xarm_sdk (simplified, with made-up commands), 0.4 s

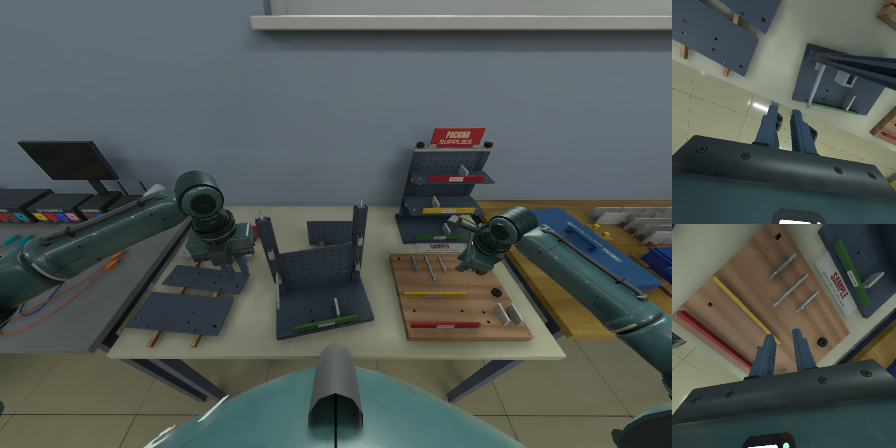R 505 -348 145, 31 0 -95, 85 -45 28, 24. L 419 219 224, 0 -1 -100, 20 -98 1, 20. Base. Head 0 42. Camera 113 0 642, 74 0 -67, 0 -100 0
right.set_servo_cartesian([505.0, -347.8, 144.6, 163.8, -7.6, 64.6])
right.set_gripper_position(188)
left.set_servo_cartesian([418.8, 219.5, 224.4, 179.7, -0.1, 11.4])
left.set_gripper_position(155)
base.move(0.0, 0.0, 0.0)
head.move(-0.1, 42.0)

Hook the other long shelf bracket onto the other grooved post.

right.set_servo_cartesian([553.6, -335.7, 126.0, 165.2, -18.0, 39.8])
left.set_servo_cartesian([418.7, 219.3, 224.3, 179.6, -0.1, 11.4])
base.move(0.1, -0.3, 0.0)
